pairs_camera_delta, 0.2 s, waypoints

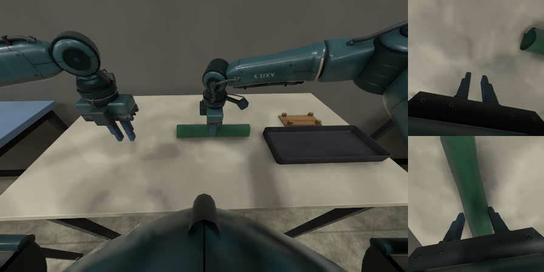R 31 -37 514, 0 54 84, 1 84 -54, 53. L -225 0 391, 0 70 71, 100 -2 2, 24. Base. Head 0 45. Camera 380, 0 -71 -71

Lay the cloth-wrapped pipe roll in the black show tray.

R: position x=+0 y=+9 z=+15 rotation rx=+0.1 ry=-0.1 rz=+0.0 | L: position x=+0 y=+0 z=+0 | base forward=+0 left=+0 turn_left=+0.0
